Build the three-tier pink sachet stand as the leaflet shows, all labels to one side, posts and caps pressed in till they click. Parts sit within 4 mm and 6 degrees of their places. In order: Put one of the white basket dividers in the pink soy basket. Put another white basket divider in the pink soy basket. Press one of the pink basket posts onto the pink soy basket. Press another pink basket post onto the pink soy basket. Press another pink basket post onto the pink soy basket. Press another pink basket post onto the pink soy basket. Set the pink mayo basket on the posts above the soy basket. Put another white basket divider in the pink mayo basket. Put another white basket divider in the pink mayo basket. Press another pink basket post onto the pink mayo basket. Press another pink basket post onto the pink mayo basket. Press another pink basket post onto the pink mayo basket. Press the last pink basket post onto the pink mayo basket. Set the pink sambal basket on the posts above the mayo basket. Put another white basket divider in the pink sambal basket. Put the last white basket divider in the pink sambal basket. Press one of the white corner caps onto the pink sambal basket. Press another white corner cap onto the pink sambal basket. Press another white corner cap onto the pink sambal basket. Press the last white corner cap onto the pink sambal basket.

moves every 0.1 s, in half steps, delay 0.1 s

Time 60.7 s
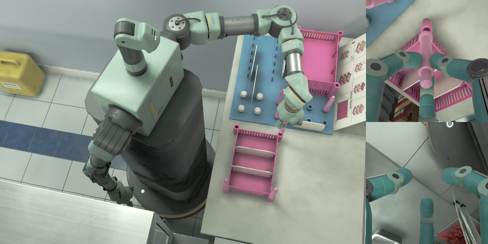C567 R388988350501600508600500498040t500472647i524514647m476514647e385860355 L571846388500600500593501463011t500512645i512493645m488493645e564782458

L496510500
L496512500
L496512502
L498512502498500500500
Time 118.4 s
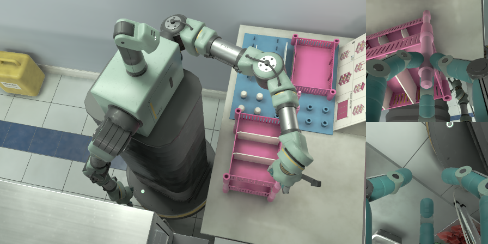C567 R388988350501600508600500498040t500472647i524514647m476514647e385860355 L556814325500600499499499400011t500512645i511493646m487493645e545757395

L498520502
L500498502500500500500
hold
Lt500476485i468518474m531518475
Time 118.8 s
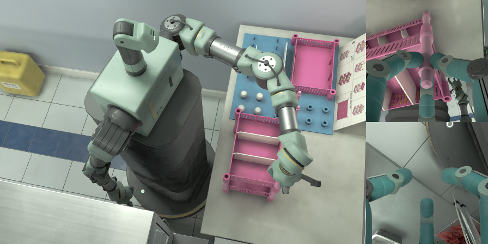C567 R388988350501600508600500498040t500472647i524514647m476514647e385860354 L556815325500600499499499400011t500512645i511493646m488493645e545757395

hold
hold
hold
Lt500477486i470517476m530517477
Lt500489494i484509490m516509491
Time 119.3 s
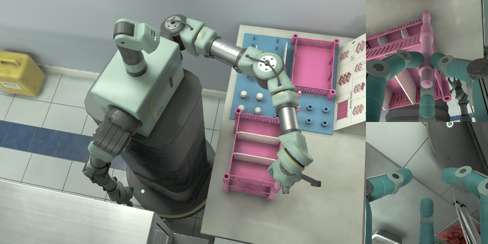C567 R388988350501600508600500498040t500472647i524514647m476514647e385860355 L556815325500600499499499400011t500513645i512494646m487493646e545757395

L498496504t500501500i499500500m500500501
Lt500501500i501499500m499499500
L498492504t500502500i502499500m498499500
L498474504t500503499i502498499m497498499
L498452504t500509500i509495500m492495500
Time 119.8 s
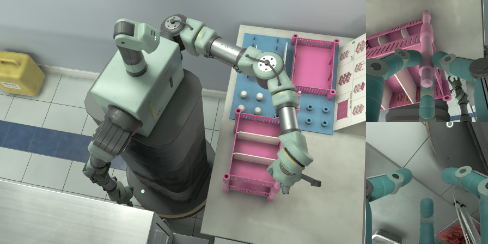C567 R388988350501600508600500498040t500472647i524514647m476514647e385860355 L556814325500600499499499400017t500516646i514492647m485492646e545757395

L500432506t500515501i514492500m488492500
L502426514500498500500i511493500
L513440540500494500500
L524462571500490500500
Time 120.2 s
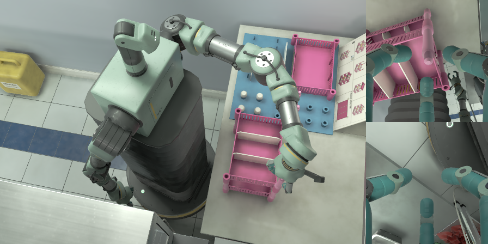C567 R388988350501600508600500498040t500472647i524514647m476514647e385860355 L557803326500600499500499400044t500530646i526485646m474485646e543751395

L537490605500486500500t500501500
L545512629500484502500
L550530641500482502500
L550542643500482502500
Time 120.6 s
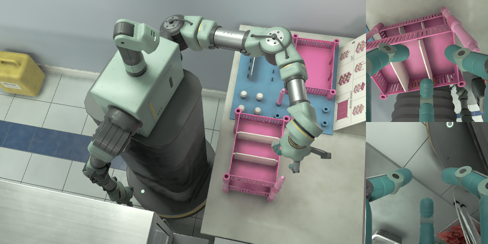C567 R388988350501600508600500498040t500472647i524514647m476514647e385860355 L564803346500600499510499400047t500532646i527484646m473484646e554748417

L548552639502480500500
L546556635502482500500e537544629
L544562633502482500500
L546566633500482500500
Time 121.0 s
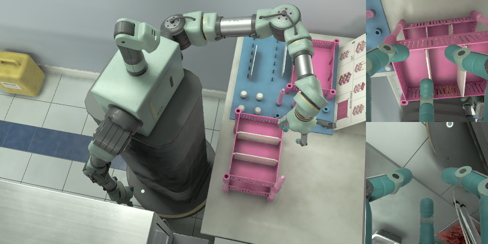C567 R388988350501600508600500498040t500472647i524514647m476514647e385860355 L572812367500600500520499402047t500532646i527484646m473484646e561753434

L545570631500482500500
L543574627500482500500
L541582621502484502500
L539590615502484500500
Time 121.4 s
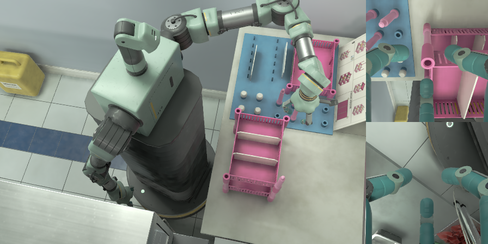C567 R388988350501600508600500498040t500472647i524514647m476514647e384860355 L581826393500600499531499405047t500532646i527484646m473484646e563764461

L535598603502486500500
L528600585500488500500
L517592556
L509576528
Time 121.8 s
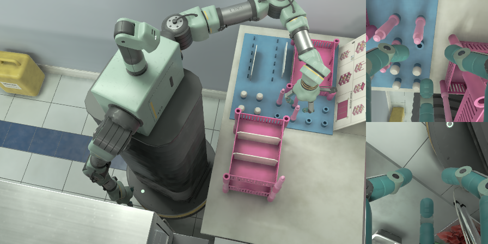C567 R388988351500600508600500498040t500472647i524514647m476514647e384860355 L587844408499600500538500408047t500532646i527484646m473484646e561774473

L500546510
hold
L496502498
hold
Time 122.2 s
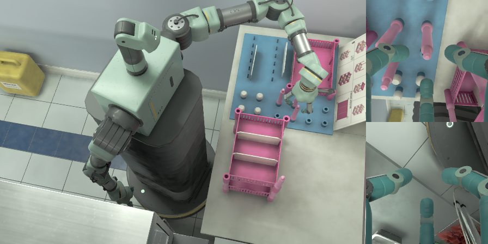C567 R388988350500600508600500498040t500472647i524514647m476514647e384860355 L587850410500600500538500408047t500532646i527484646m473484646e561777473

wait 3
L498496498
hold
L498496498
hold
hold
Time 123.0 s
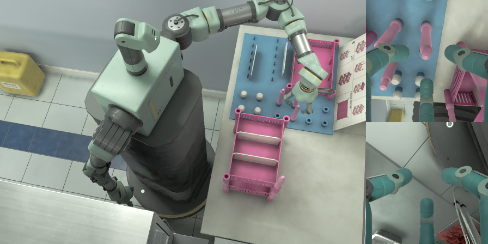C567 R388988350500600508600500498040t500472647i524514647m476514647e384860355 L587850409500600500538500408047t500532646i527484646m473484646e561777473

L498524498t500492500i494504500m506504500
L500550498500500498500t500489500i490506500m509506500
L500564498t500488500i490506500m509506500
L500558498t500488500i490506500m510506500
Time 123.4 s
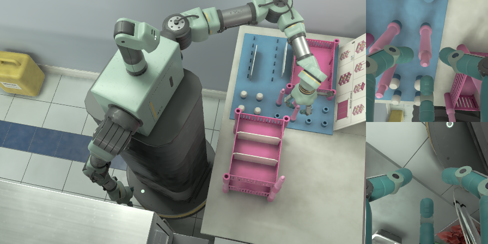C567 R388988350500600508600500498040t500472647i524514647m476514647e384860355 L588857409500600500538500408028t500521646i519489646m480488646e562781472

L498538500t500493500i491505500m510506500
L496522500t500495500i496502500m504502500
Lt500499500m501500500
Lt500490495i488507493m511506493
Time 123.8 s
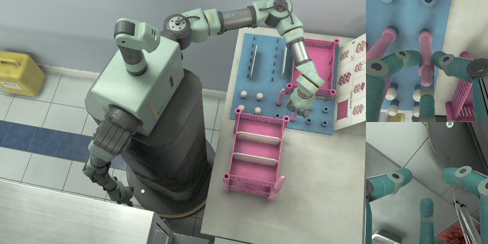C567 R388988350501600508600500498040t500472647i524514647m476514647e384860355 L588862409500600500538500408015t500514647i514492647m485492647e561784471

L498500500t500482489i477513484m523513484
Lt500478486i473516479m527516479
Lt500478486i472516478m528517479
Lt500476484i469518474m531518475
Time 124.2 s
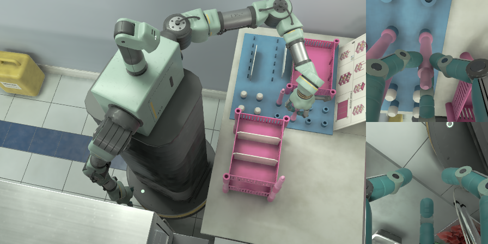C567 R388988350500600508600500498040t500472647i524514647m476514647e384860355 L588863409500600500538500408011t500512645i512493646m487493645e561784471

Lt500475484i468518473m532519474
L498492500t500475483i467518472
L498472500
L496446500
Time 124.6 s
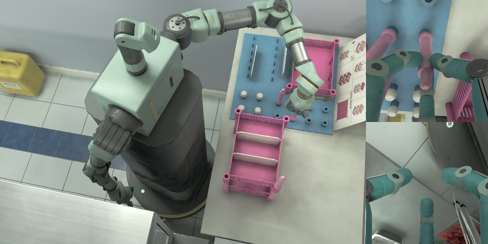C567 R388988350500600508600500498040t500472647i524514647m476514647e384860355 L588862409500600500538500408011t500512645i512493645m488493645e561784471

L488410496500502500500
L478380493
L460362485500506500500
L445356479500508500500
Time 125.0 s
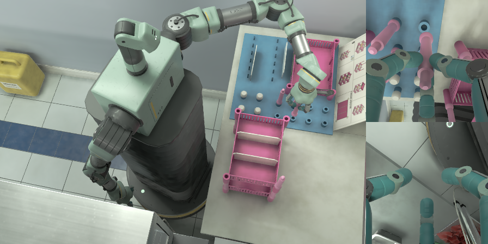C567 R388988351500600508600500498040t500472647i524514647m476514647e384860355 L585844408501600499537499407011t500512645i512493645m488493645e561774473

L431360474502512500500
L423364468502512502500t500475483m532519473
L413372460502514502500
L405380453500516502500
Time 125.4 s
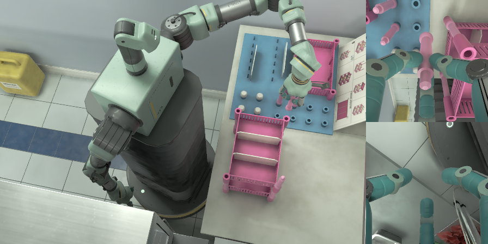C567 R388988351500600508600500498040t500472647i524514647m476514647e384860355 L572820402501600500530500405011t500512645i512493645m488493645e560761471

L396392445500518500500
L390406435500520500500
L386426423500522500500
L382444413500522502500
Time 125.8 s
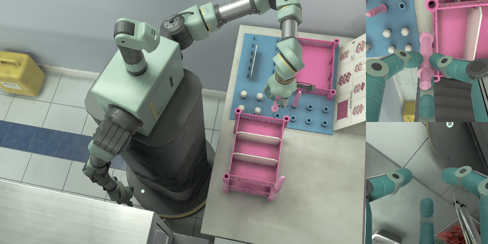C567 R388988350500600508600500498040t500472647i524514647m476514647e385860355 L554803391501600500519499402011t500512645i512493645m488493645e560750461

L383464401500524502500
L385478393500524502500
L391494387500526502500i466518471
L397502381500526500500
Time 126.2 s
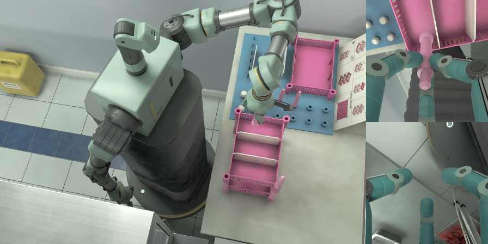C567 R388988350500600508600500498040t500472647i524514647m476514647e385860355 L534799373500600500504500400011t500512645i512493645m488493645e559745438

L407512376500526500500
L413516372498524500500
L423522372498522502500
L433524378498522502500
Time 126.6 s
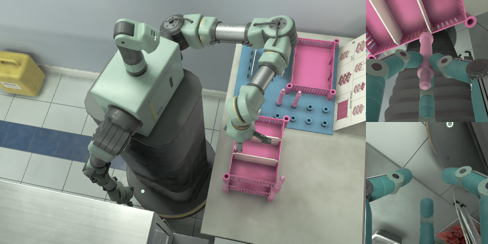C567 R388988350501600508600500498040t500472647i524514647m476514647e385860355 L521801353500600500491501400011t500512645i512493645m488493645e554745418

L449524397498518500500
L464520423498514500500
L481512458
L492504484
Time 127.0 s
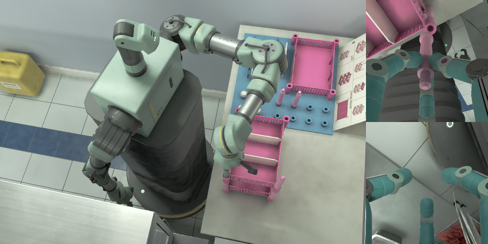C567 R388988350501600508600500498040t500472647i524514647m476514647e384860355 L511806335500600501480501402011t500512645i512493645m488493645e544747397

hold
hold
hold
hold
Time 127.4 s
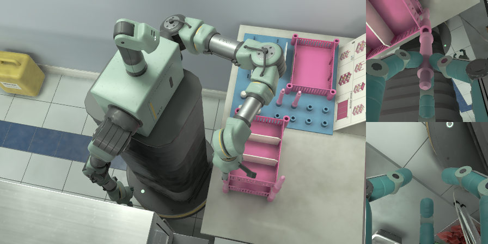C567 R388988350501600508600500498040t500472647i524514647m476514647e384860355 L511806334500600500480500402011t500512645i512493645m488493645e543748397

hold
L500498504
L500498506
hold
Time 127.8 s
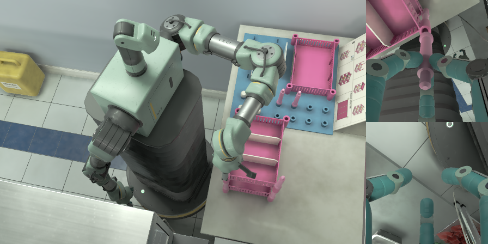C567 R388988350501600508600500498040t500472647i524514647m476514647e384860355 L511806334500600500480500402011t500512645i512493645m488493645e543748397

hold
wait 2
L498500504
L498504504500500498500
L498510504
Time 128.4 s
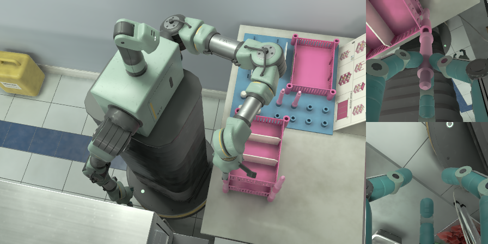C567 R388988350501600508600500498040t500472647i524514647m476514647e384860355 L511806334500600500480500402011t500512645i512493645m488493645e544748397

L498512504
L498512504500502498500
L500510504
L498512504
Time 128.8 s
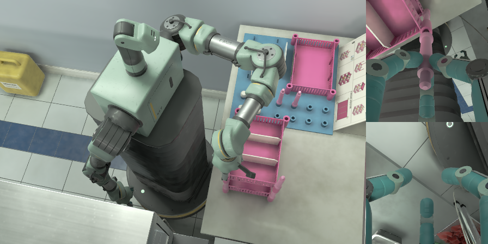C567 R388988350501600508600500498040t500472647i524514647m476514647e384860355 L511809335501600500479500402011t500512645i512493645m488493645e544749397

L498512504
L498512504
L500512504
L500512504
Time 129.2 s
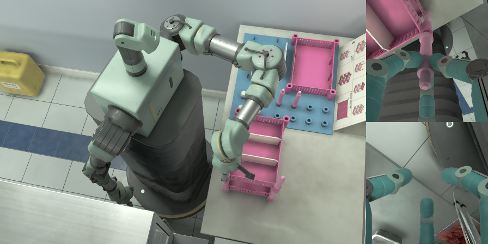C567 R388988350501600508600500498040t500472647i524514647m476514647e384860355 L511811335501600500479500402011t500512645i512493645m488493645e544751396

L500512504
L498510504t500475484
L498510502i465517471
L498510502
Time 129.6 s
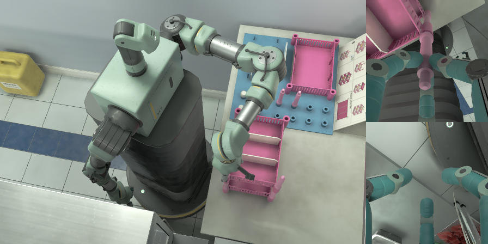C567 R388988350501600508600500498040t500472647i524514647m476514647e384860355 L511814335501600500479500402011t500511645i512493645m488493645e545752396

L498512502
L500512504
L500514504
L500518504
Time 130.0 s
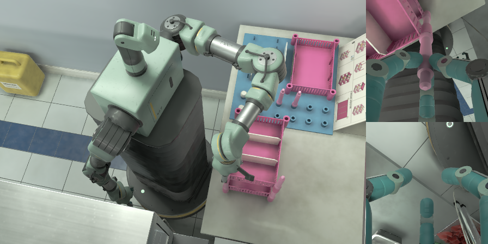C567 R388988350501600508600500498040t500472647i524514647m476514647e385860355 L511815335501600500479500402010t500511645i512493645m487493645e545753396

L500522504
L500496502
L500496504t500475483i467519472
hold
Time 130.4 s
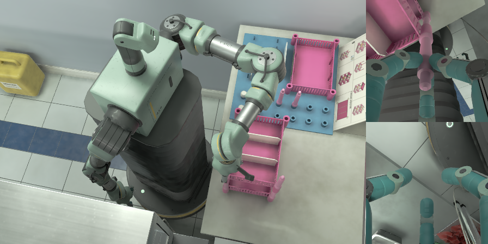C567 R388988350501600508600500498040t500472647i524514647m476514647e385860355 L511815335501600500479500402010t500511645i512493645m487493645e545753396

hold
hold
hold
L498496504t500485492i480512487m520511488
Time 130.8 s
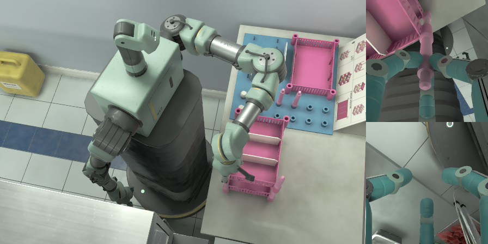C567 R388988350501600508600500498040t500472647i524514647m476514647e384860355 L511815335501600500479500402011t500512645i512493645m487493645e545753396

Lt500498499i498501499m502501499
L498496504t500501500i501499500m499500500
L498492504t500502500i501499500m498499500
L498472504t500503499i502499499m498499499
L498448504t500508500i505497500m494496500
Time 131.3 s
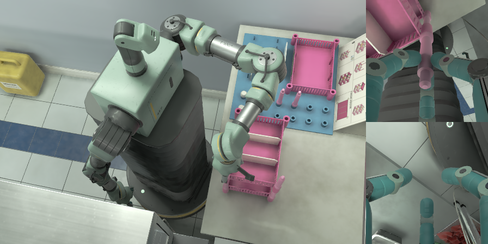C567 R388988350501600508600500498040t500472647i524514647m476514647e384860355 L511814335501600500479500402016t500515646i515492646m485492646e544752396

L500428506t500517501i514492500m488493501
L504424514500496500500t500514501i512493501
L521440537500490500500m493496501
L542462567500484500500
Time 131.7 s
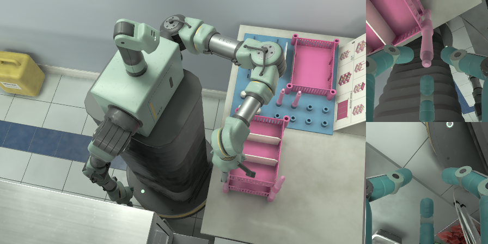C567 R388988350501600508600500498040t500472647i524514647m476514647e384860355 L512805335501600500479500402041t500529646i525486646m476486646e543746398

L563490596500478500500i501499500m498499500
L577510618500472500500
L583530628500470500500
L583542628500470500500e560540632
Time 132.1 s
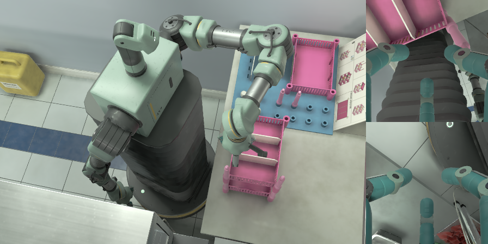C567 R388988350501600508600500498040t500472647i524514647m476514647e385860355 L523802352501600500494500400047t500531646i528484646m472484646e554745419

L579552626500470500500e552550635
L579556624500470500500
L577558622502470500500
L577560622502470500500
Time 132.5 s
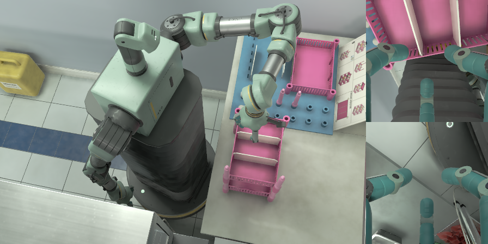C567 R388988350500600508600500498040t500472647i524514647m476514647e385860355 L536810371501600499510499401048t500531646i528484646m472484646e561751437

L577564622502470500500
L577566620500472500500
L577570618500472500500
L575572618500472500500
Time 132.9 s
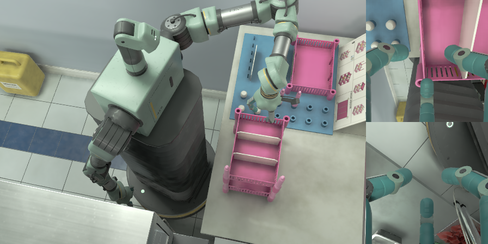C567 R388988350501600508600500498040t500472647i524514647m476514647e385860354 L552823395501600500530500405048t500531646i528484646m472484646e562762467

L575576614500472500500
L573578612500472500500
L569580606500474500500
L563578598500476500500
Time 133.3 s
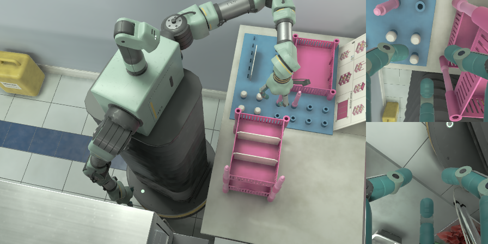C567 R388988351500600508600500498040t500472647i524514647m476514647e385860354 L565837415500600499546500411048t500531646i528484646m472484646e557771486

L550570581500480498500
L536556559502486498500
L519532534502492498500
L506514514
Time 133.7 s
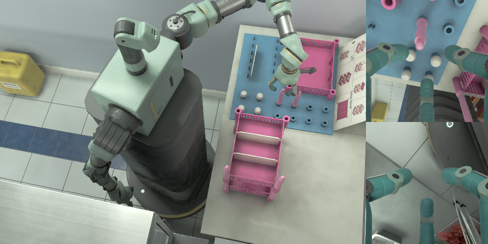C567 R388988351500600508600500498040t500472647i524514647m476514647e385860354 L574849428500600500555500417048t500531646i528484646m472484646e553776494

hold
hold
hold
hold
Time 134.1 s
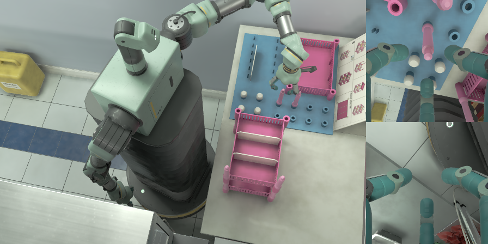C567 R388988350500600508600500498040t500472647i524514647m476514647e385860354 L575850429500600500556500417048t500531646i528484646m472484646e552777494

hold
L498496496
L496494494
hold
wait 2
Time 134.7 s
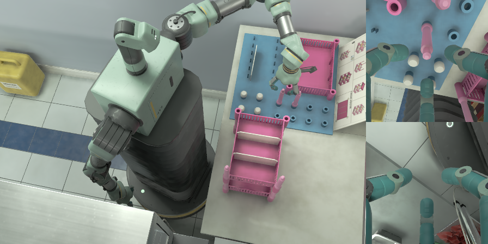C567 R388988350500600508600500498040t500472647i524514647m476514647e385860354 L575850429500600500556500417048t500531646i528484646m472484646e553777494

L498498500
hold
L498512498t500493500i493504500m507504500
L500540498t500489500i490506500m510506500
L500560496498500500500t500489500i490506500m510506500
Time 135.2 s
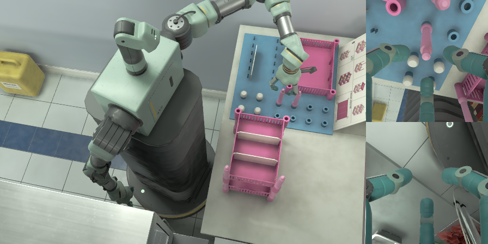C567 R388988351500600508600500498040t500472647i524514647m476514647e385860354 L575851429500600500556500417040t500527646i525486647m475486647e553777494

L500564498t500489500i490506500m510506500
L500550500t500496500i496502499m503502499
L498530500500500500500t500492496i488507494m512507494
L496514500t500498500i497502500m503502500
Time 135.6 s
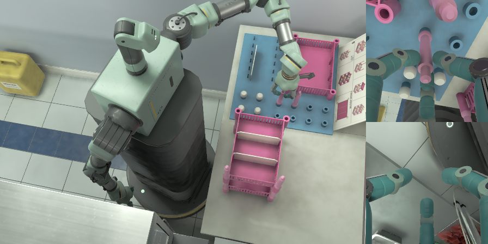C567 R388988351500600508600500498040t500472647i524514647m476514647e385860354 L575862428500600499556499417017t500516646i515491646m485492646e553782492

Lt500500501i499500500m501500500
Lt500488495i485509491m516508491
Lt500476485i470517476m529516476
Lt500472480i465519469m534519469
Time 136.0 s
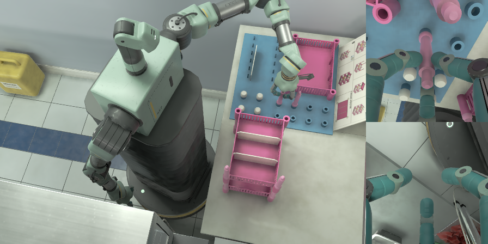C567 R388988351500600508600500498040t500472647i524514647m476514647e385860354 L575863428500600500556500417011t500513645i512493645m488493645e553783492

hold
Lm533519471
Lt500474482
L498484498
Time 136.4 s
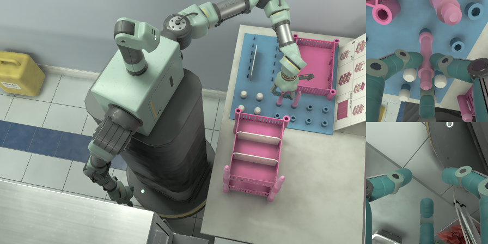C567 R388988350500600508600500498040t500472647i524514647m476514647e385860354 L575863428500600500556500417010t500512644i512493645m488493644e553783492

L498462498
L498430494
L496398488
L493376474
